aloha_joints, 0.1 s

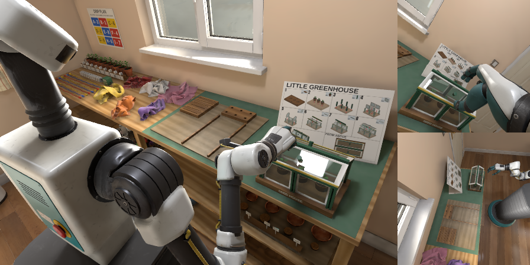R joints -4 22 141 -4 -67 28, 443 -302 1031, 54 -9 -84, 82 -16 55, 59, tips 15 10 124, 24 84 125, 7 84 125, -10 40 66, -21 39 59. Torso joints 354. Base. Camera -178 -453 1555, 66 48 -58, 51 -85 -13
[-0.074, 0.390, 2.457, -0.069, -1.176, 0.481, 0.62, 0.015, 0.010, 0.124, 0.024, 0.084, 0.125, 0.007, 0.084, 0.125, -0.010, 0.040, 0.066, -0.021, 0.039, 0.059, 0.354, 0.000, 0.000, 0.000]

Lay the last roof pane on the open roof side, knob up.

[-0.071, 0.385, 2.467, -0.065, -1.190, 0.474, 0.62, 0.015, 0.009, 0.124, 0.024, 0.084, 0.125, 0.007, 0.084, 0.125, -0.010, 0.040, 0.066, -0.021, 0.039, 0.059, 0.354, 0.000, 0.000, 0.000]
